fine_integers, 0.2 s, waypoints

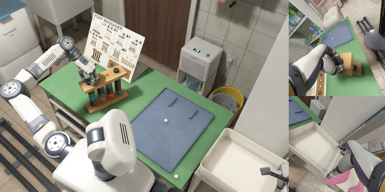R 354 -518 272, 0 0 -100, 100 0 0, 96, tips 15 -12 123, 21 106 124, 4 106 125, -13 107 122, -28 104 102. L 480 422 215, 0 0 -100, -8 100 0, 21, tips 23 -28 124, 24 -67 126, 5 -61 125, -10 -43 56, -22 -42 51. Base. Camera -203 -269 1186, 57 31 -76, 48 -88 0
35447,-51787,27188,-22211,-22218,0,9600,1493,-1202,12307,2112,10564,12424,394,10633,12532,-1255,10668,12163,-2813,10436,10223,47990,42218,21465,-1272,31373,-36,2128,2297,-2756,12443,2392,-6694,12572,479,-6075,12464,-1035,-4308,5581,-2172,-4153,5126,0,0,0

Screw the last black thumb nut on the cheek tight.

35434,-51792,27194,-22208,-22222,1,9600,1492,-1200,12307,2112,10562,12425,393,10631,12533,-1256,10666,12164,-2814,10435,10224,47868,42251,24206,-1327,31411,54,3832,1550,-2080,12440,2392,-7394,12572,577,-7355,12556,-1032,-4185,6118,-2172,-4053,5526,-2,-31,3
